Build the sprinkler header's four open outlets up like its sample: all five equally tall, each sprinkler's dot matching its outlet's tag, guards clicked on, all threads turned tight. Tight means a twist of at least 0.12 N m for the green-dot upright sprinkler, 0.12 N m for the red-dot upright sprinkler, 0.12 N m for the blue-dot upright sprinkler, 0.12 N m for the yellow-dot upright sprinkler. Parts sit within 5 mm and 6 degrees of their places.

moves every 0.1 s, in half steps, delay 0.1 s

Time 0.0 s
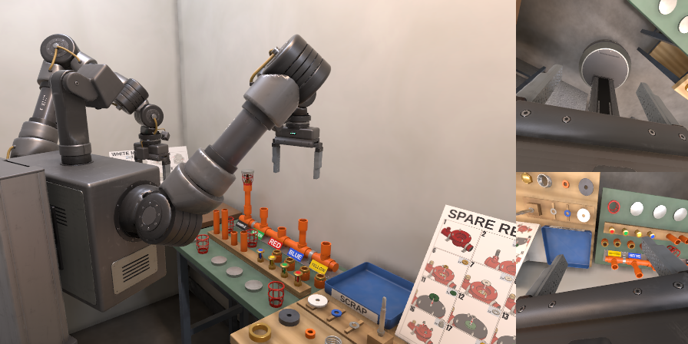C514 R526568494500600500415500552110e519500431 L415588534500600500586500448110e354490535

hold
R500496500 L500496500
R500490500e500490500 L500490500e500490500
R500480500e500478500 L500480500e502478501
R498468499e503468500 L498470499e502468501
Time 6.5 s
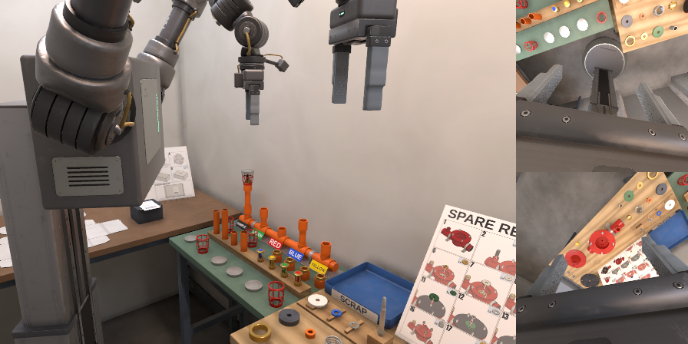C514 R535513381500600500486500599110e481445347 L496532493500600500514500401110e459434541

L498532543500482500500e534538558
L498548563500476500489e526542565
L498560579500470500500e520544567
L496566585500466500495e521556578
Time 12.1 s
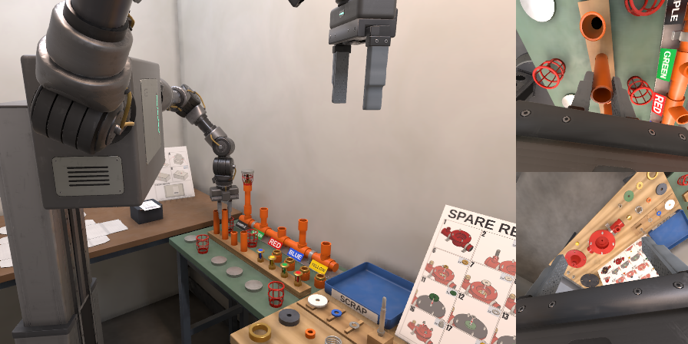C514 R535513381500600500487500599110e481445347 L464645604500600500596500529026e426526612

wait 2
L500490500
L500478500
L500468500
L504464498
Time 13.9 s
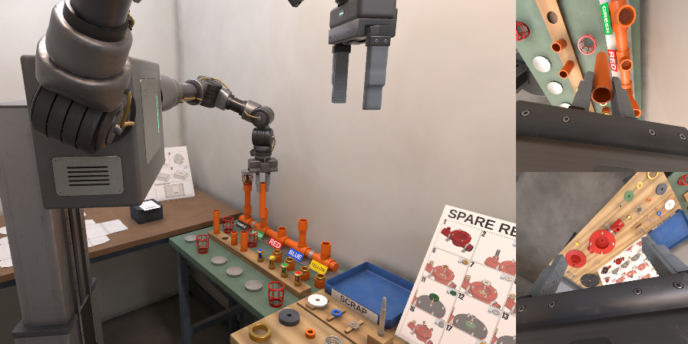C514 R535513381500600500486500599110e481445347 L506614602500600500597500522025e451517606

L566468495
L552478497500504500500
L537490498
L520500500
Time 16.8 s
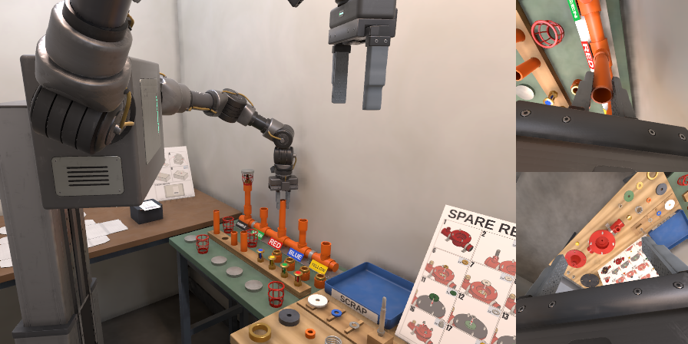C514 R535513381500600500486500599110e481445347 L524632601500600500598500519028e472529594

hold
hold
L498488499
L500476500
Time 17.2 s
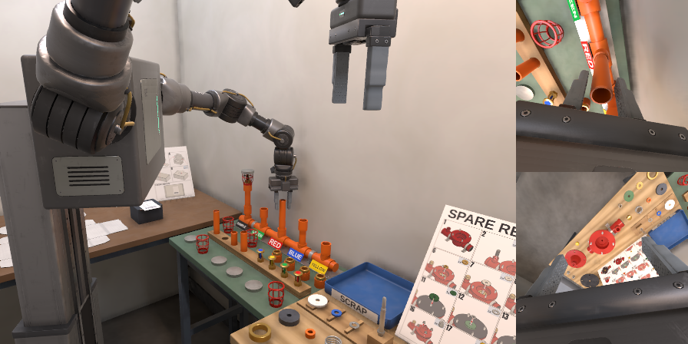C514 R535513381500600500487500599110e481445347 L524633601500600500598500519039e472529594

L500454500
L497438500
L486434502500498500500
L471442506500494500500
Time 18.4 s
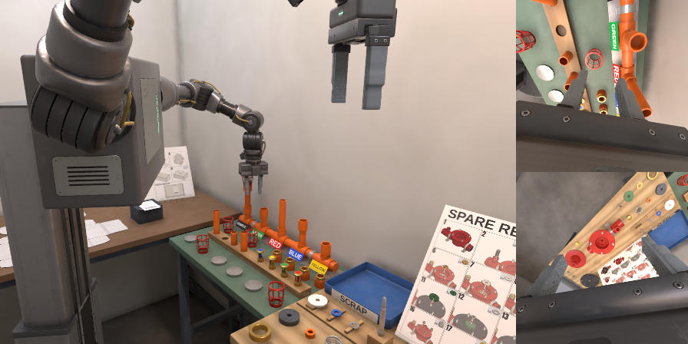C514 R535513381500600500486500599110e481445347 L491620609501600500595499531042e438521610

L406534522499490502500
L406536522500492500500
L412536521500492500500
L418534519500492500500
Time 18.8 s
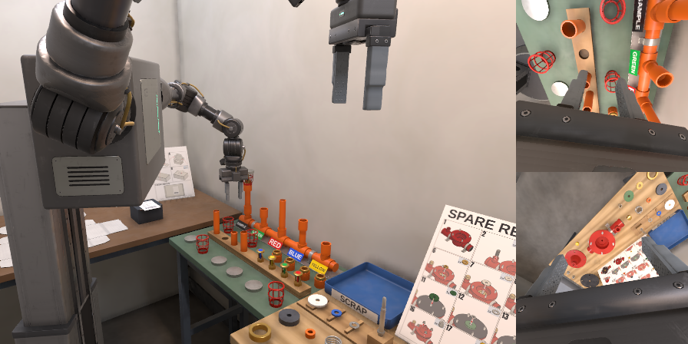C514 R535513381500600500487500599110e481445347 L471628613500600500593500538042e422522612

L434530515500492500500
L452526511500494500500
L470522507
L483516502500498500500
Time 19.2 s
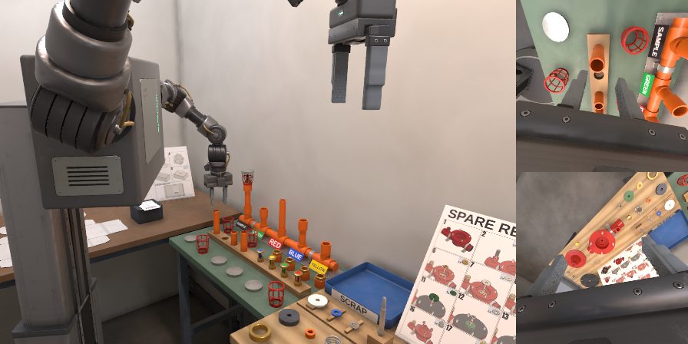C514 R534513381500600500487500599110e481445347 L456635617500600500590500543042e412522612

L494508501
hold
hold
hold
L500508500
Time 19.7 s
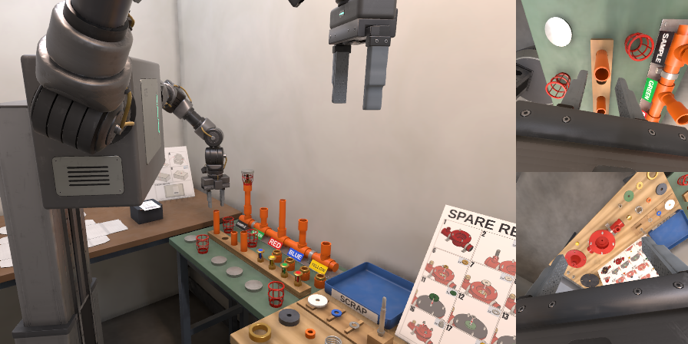C514 R535513381500600500487500599110e481445347 L454637618500600500590500544042e412522612

L500518500
L500532500
L500544500
L500546500
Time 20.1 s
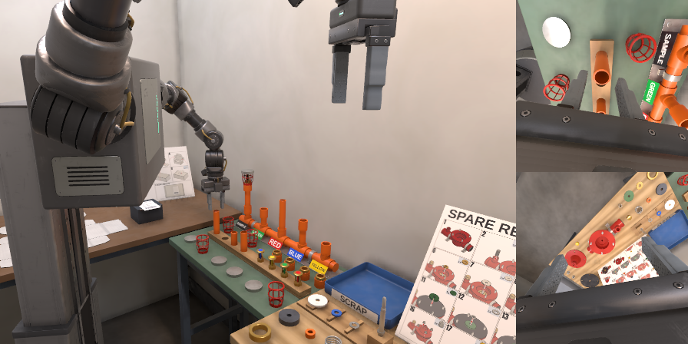C514 R535513381500600500486500599110e481445347 L454641618500600500590500544042e415524612

L500542500
L500528500
L500516500
hold
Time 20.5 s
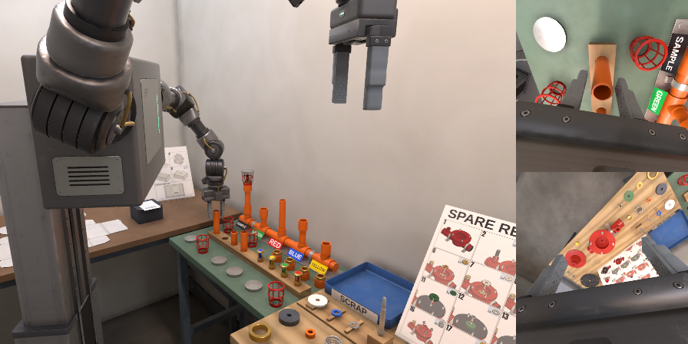C514 R535513381500600500486500599110e481445347 L454650618500600500590500544042e421528612

L498502499
L501500498500500500460
L501500498500500500460
L500500500500500500460
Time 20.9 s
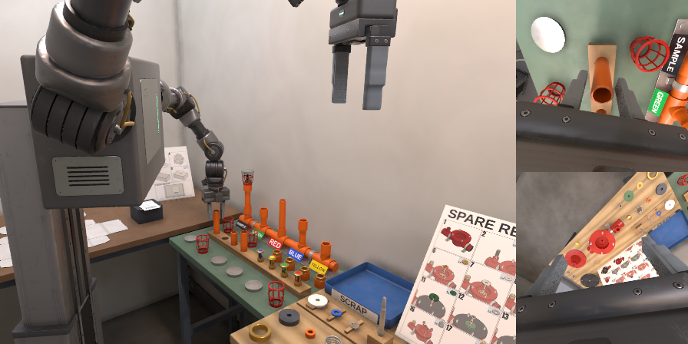C514 R535513381500600500486500599110e481445347 L454651617500600500590500544042e421528612

L500500500500500500468
hold
hold
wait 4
L500488500
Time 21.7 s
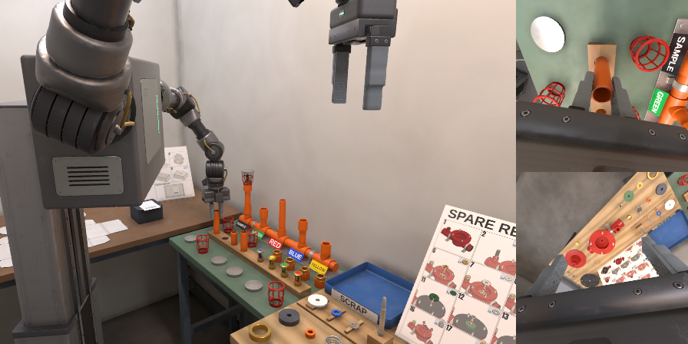C514 R535513381500600500487500599110e481445347 L454651617500600500590500544025e421528612

L500474500
L501450498500502500500
L505430496500504500500
L521418486500506500500
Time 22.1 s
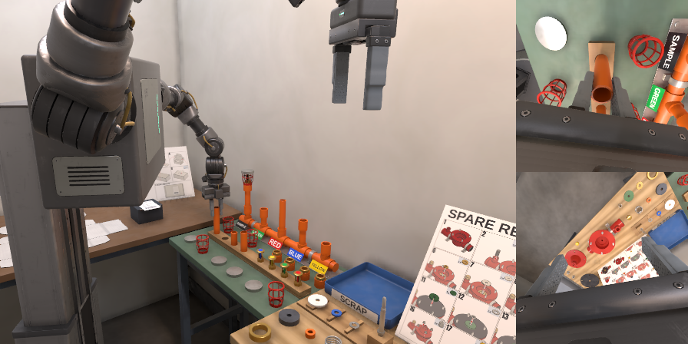C514 R535513381500600500487500599110e481445347 L455645617500600500590500543025e417525612

L539418474500510500500
L559428464499510502500
L575440456499510502500
L584456451502512501500
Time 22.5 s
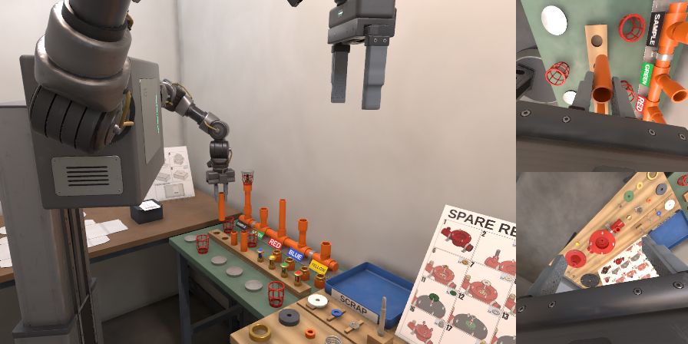C514 R534513381500600500487500599110e481445347 L462628612501600500593499538025e413521612

L587466448502512501500e578498499
L587474448499510502500e589492494
L590478447500510500500e591496488
L588482446500510500500e592500484
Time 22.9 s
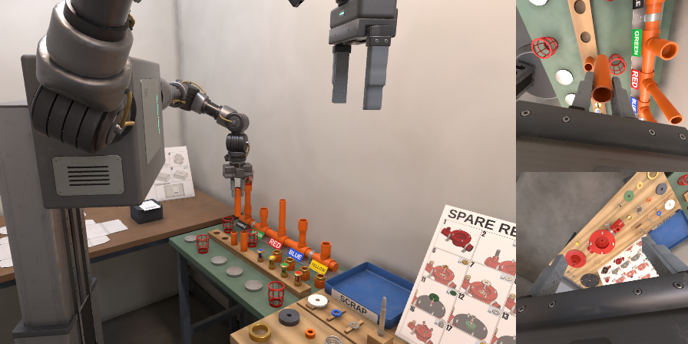C514 R535513381500600500486500599110e481445347 L481620602500600500595500530025e429521612

L589482444500510500500
L590480447500510500500
L590480447498510499500
L590482447498510499500
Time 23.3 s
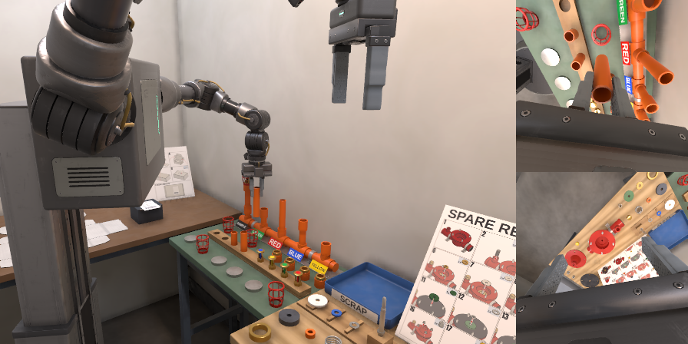C514 R535513381500600500487500599110e481445348 L500616590500600500597500522025e449520607

L587482448501510498500
L590480447501512498500
L588480446500512500500e588478446
L588482446500510500500e587472440
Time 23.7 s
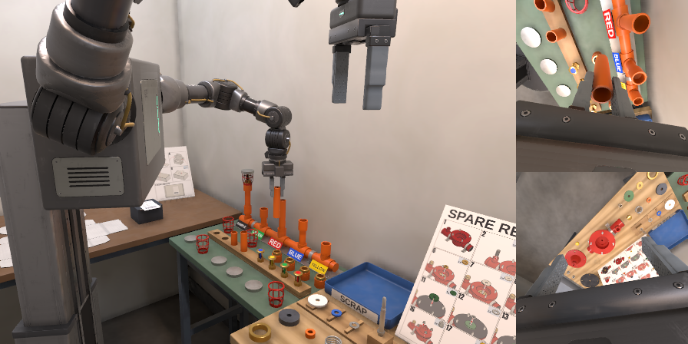C514 R535513381500600500487500599110e481445348 L519612578500600500599500514025e467519598

L590480447501510498500
L588482449501510498500
L590482447500510500500e577486420
L586486449500510500500e573482412
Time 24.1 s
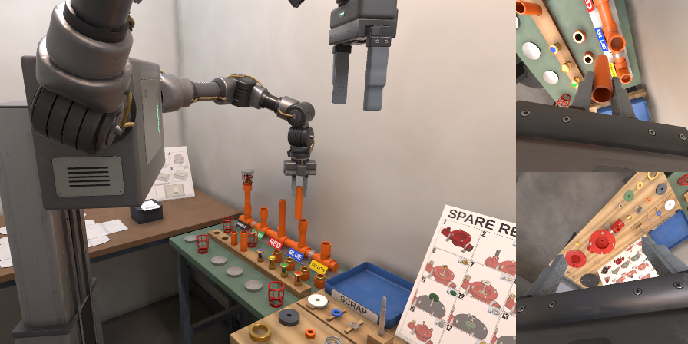C514 R535513381500600500487500599110e481445347 L539608567500600500600500507025e485515584

L580488453501510498500
L564494461501508498500
L551498468500506500500
L534504481500504500500
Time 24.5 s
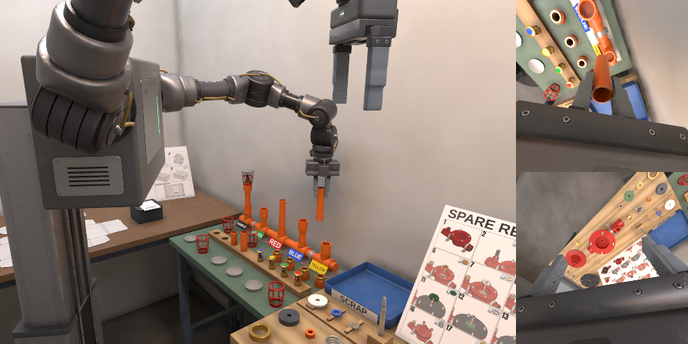C514 R535513381500600500486500599110e481445347 L556606556500600500600500500025e499513566

L517508490
L507506498
hold
hold
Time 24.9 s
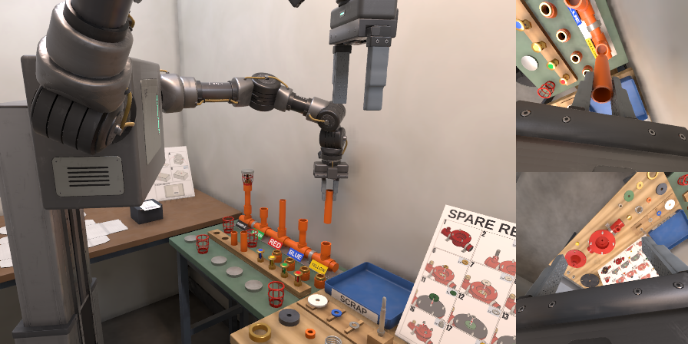C514 R535513381500600500486500599110e481445347 L561607554500600500600500498025e503515558

hold
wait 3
L499500502
hold
hold
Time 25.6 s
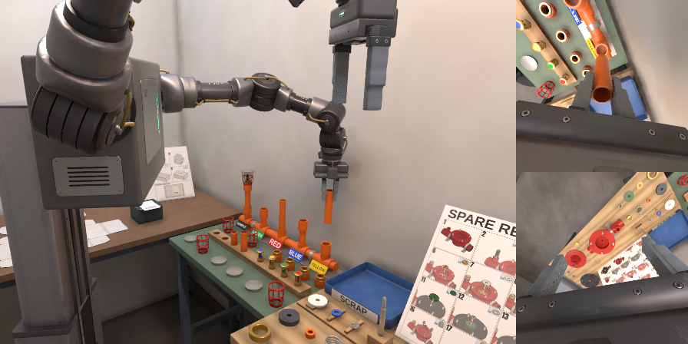C514 R535513381500600500487500599110e481445347 L561607554500600500600500498025e503515558

hold
L498510499
L497522500
L499542502
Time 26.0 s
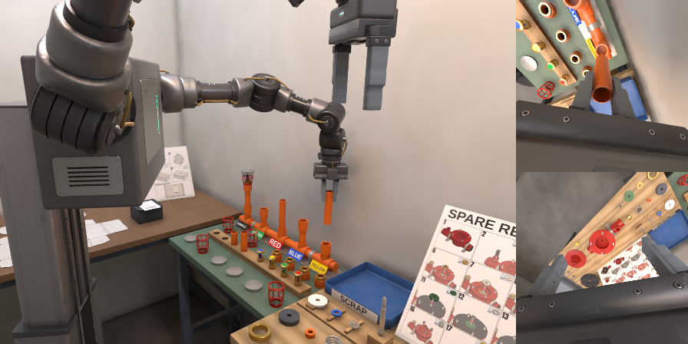C514 R535513381500600500487500599110e481445347 L561608554500600500600500498025e503516558

L500560500
L500566500
L500560500
L498548499
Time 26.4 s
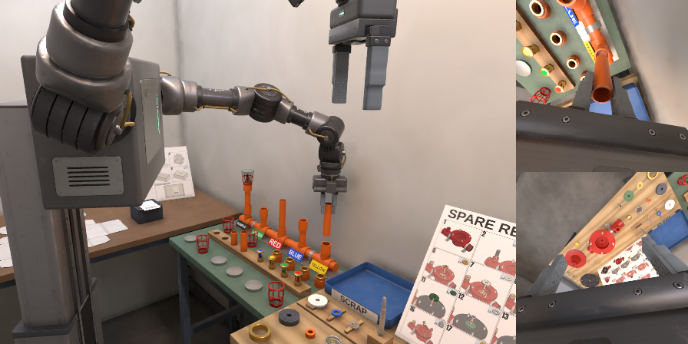C514 R535513381500600500487500599110e481445347 L561621554500600500600500498025e504524555

L498540499
L500534500
L500532500
L500526500
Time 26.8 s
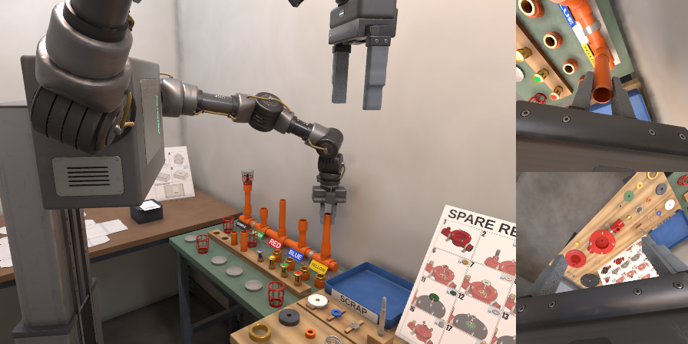C514 R535513381500600500487500599110e481445347 L561629554500600500600500498025e505531552

L500518500
hold
hold
L498502499500500500515
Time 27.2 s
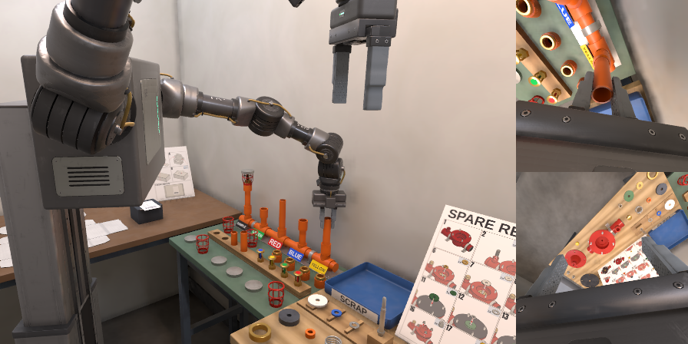C514 R535513381500600500486500599110e481445347 L561632554500600500600500498025e505534550

hold
hold
L500500500
L499496502
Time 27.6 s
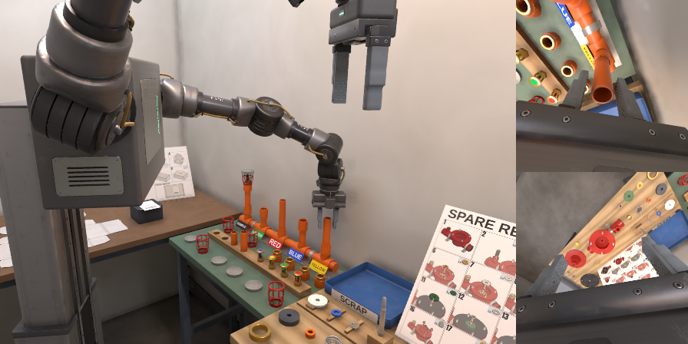C514 R535513381500600500486500599110e481445347 L560633554500600500600500498040e505534550

L499486502
L500472500
L500448500
L496428502
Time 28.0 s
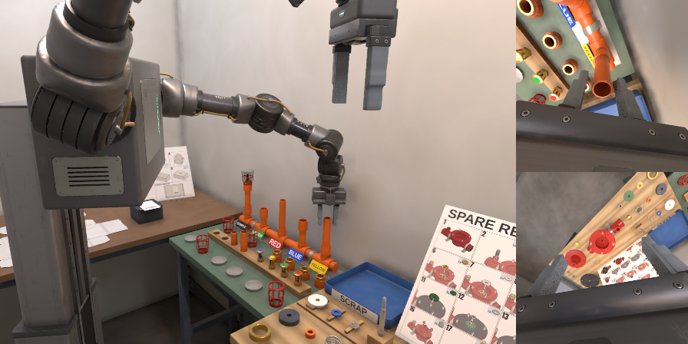C514 R535513381500600500487500599110e481445347 L560629554500600500600500498040e505532551

L477428508
L452444514
L425470524
L403492532500498500500
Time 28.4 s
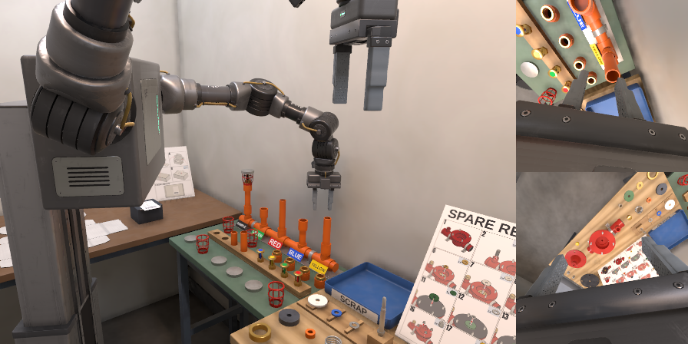C514 R535513381500600500487500599110e481445347 L554615556500600501600500498040e500520564

L394510535
L393520532497498500500
L393528530499498502500
L396530529499498502503
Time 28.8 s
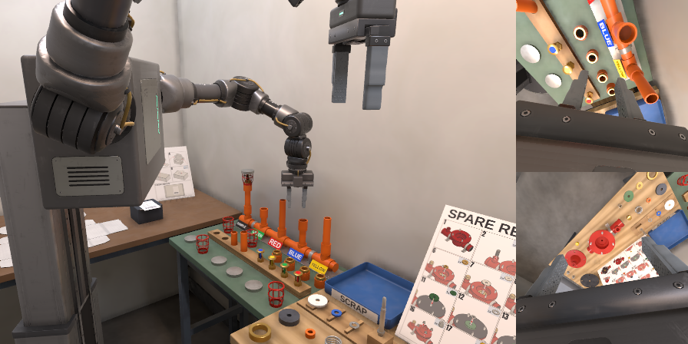C514 R535513381500600500486500599110e481445347 L531618563501600500600499500040e485518584

L396530532
L396532532499498502500
L396536532
L402540531500498500500
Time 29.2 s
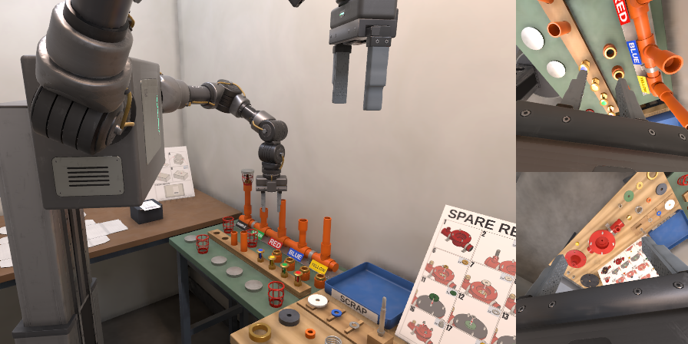C514 R535513381500600500487500599110e481445347 L508624570500600500600500501043e468521598

L408548529500498500500
L415554526
L438556519500498500500
L459554512
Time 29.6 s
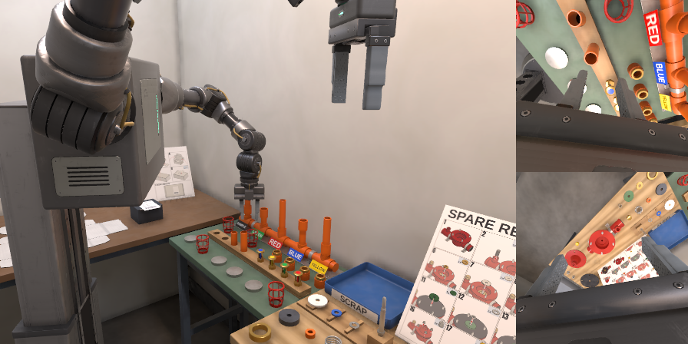C514 R534513381500600500486500599110e481445347 L489635576500600500600500502043e453526605

L480540507
L493526502e508506496
L498512499e511500496
Le504500498
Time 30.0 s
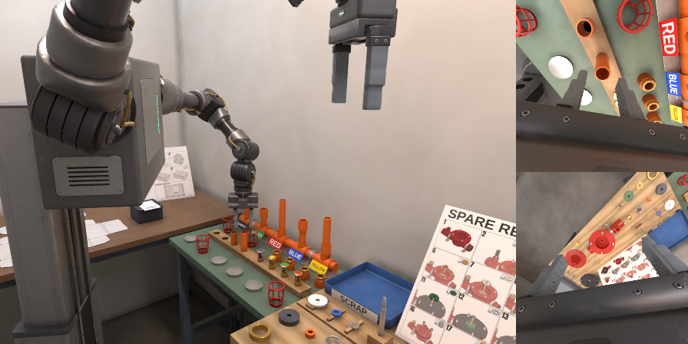C514 R535513381500600500487500599110e481445347 L485643577500600500600500502043e451530605

L500500500
hold
hold
L500506500
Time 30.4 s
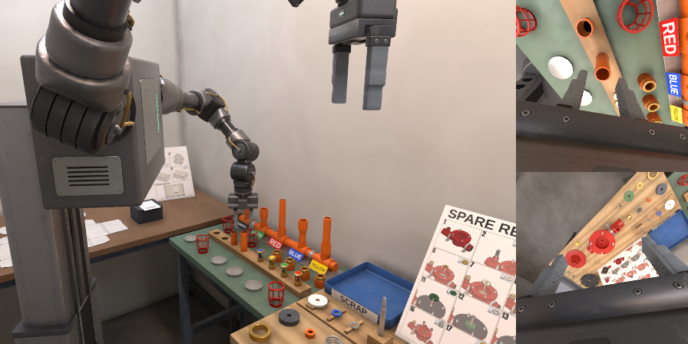C514 R535513381500600500486500599110e481445347 L485643577500600500600500503043e451530605

L502516501
L500532500
L500546500
L501546498
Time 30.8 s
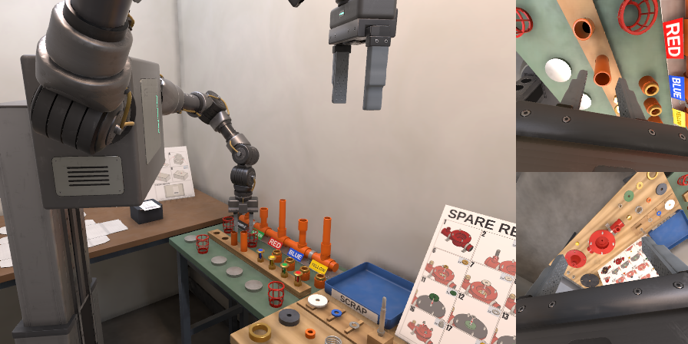C514 R535513381500600500486500599110e481445347 L485648577500600500600500503043e452532604

L500540500
L500528500500500500500
L500518500
hold
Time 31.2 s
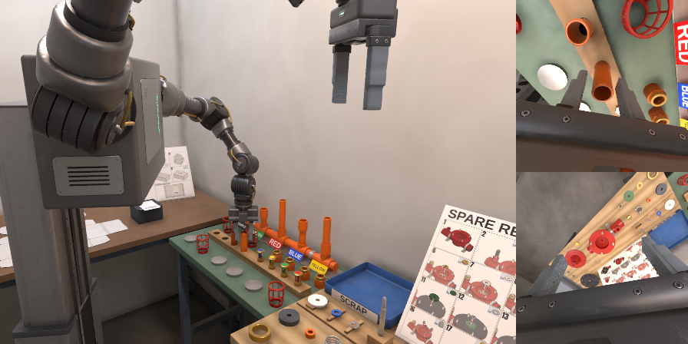C514 R535513381500600500486500599110e481445347 L485656578500600500600500503043e455538602

L500502500
L499500502500500500460
L499500502500500500460
L500500500500500500460
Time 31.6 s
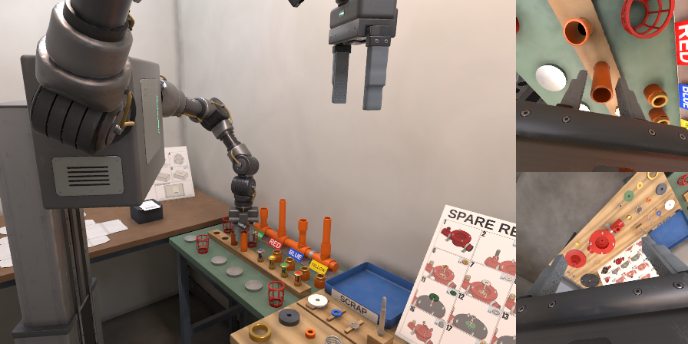C514 R535513381500600500487500599110e481445347 L486657578500600500600500503039e455538602

L498500499500500500468
hold
L500500500
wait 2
L500488500
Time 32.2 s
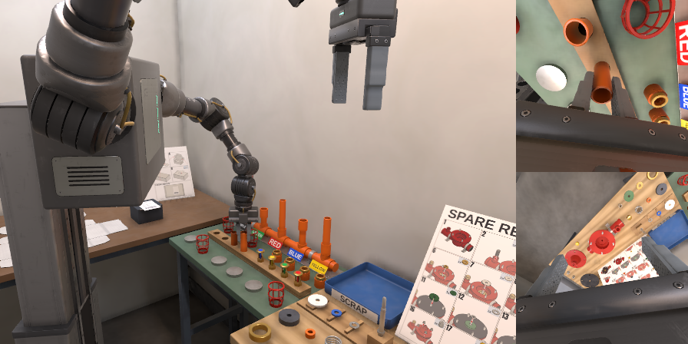C514 R535513381500600500487500599110e481445347 L485657578500600500600500503026e455538602

L500472500
L502448501500496500500
L504428505500492500500
L507412518500488500500
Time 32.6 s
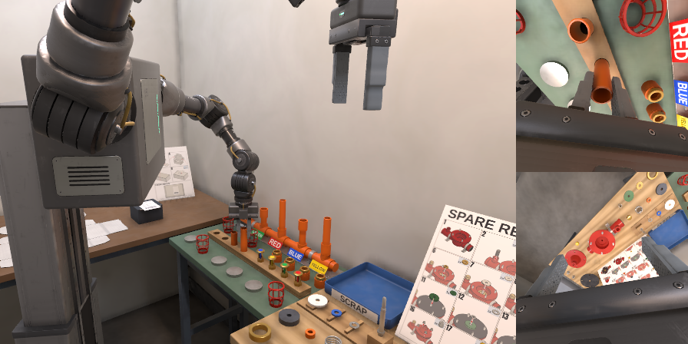C514 R535513381500600500487500599110e481445347 L486651578500600500600500504026e453535604

L512404534499484502500
L519410552499482502500
L525420566502482501500
L529430574502484501500
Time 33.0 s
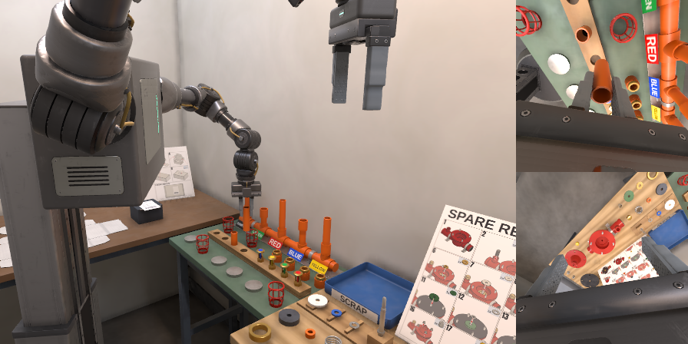C514 R535513381500600500487500599110e481445347 L488631585500600500599500514026e445524608

L533436580500484500500
Re502500501 L535442584500482500500e502472501
L534446585502482501500
L535450584502484501500
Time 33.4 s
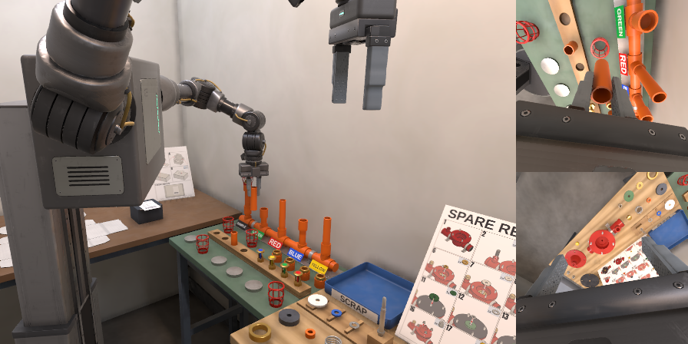C514 R535513381500600500487500599110e481445347 L495617602500600499596500527026e442518609

L533456580500484500500
L528466569500488500500
L522476557503490500500
L517490538503492500500
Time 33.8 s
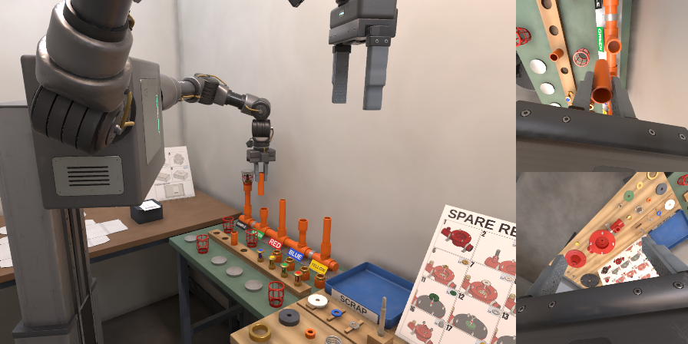C514 R535513381500600500486500599110e481445347 L502607619500600499593501538026e447515608

L507500520
L503502510
hold
hold
